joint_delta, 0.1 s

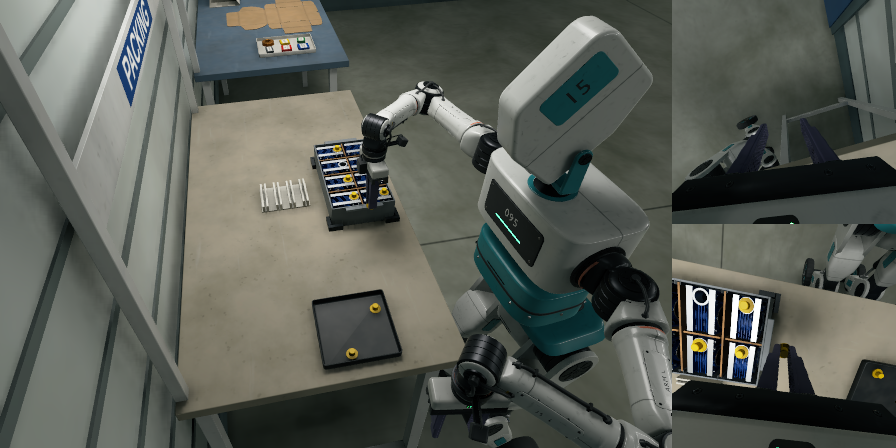R joints 97 84 -85 125 -82 99 45, 338 -363 127, 1 1 -100, 5 100 1, 14. L joints 87 65 -71 111 95 -105 -58, 412 318 145, 0 0 -100, 97 -25 0, 60. Torso joints 320. Base. Camera 714 596 1038, -19 -69 -70, -96 28 -1

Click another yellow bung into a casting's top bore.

R490602514483488517390486 L500500500500499500500500 B500500500
